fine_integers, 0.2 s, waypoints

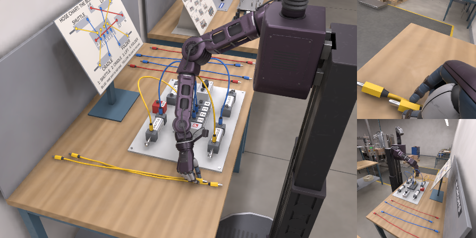R 255 137 874, -45 -5 -89, 2 100 -6, 3, tips 13 28 105, 14 51 105, 6 37 60, -8 34 53, -18 33 48. Base. Camera 66 949 1839, 23 -73 -64, -95 -30 -1
25534,13655,87420,-429,-26759,781,337,1306,2774,10461,1401,5067,10465,568,3674,5962,-822,3379,5285,-1777,3282,4807,0,0,0

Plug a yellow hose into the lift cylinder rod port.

25453,13385,89226,-427,-26758,879,0,1385,3583,10240,1411,4529,10345,563,3663,6004,-832,3395,5334,-1720,3276,4847,12,4,-1
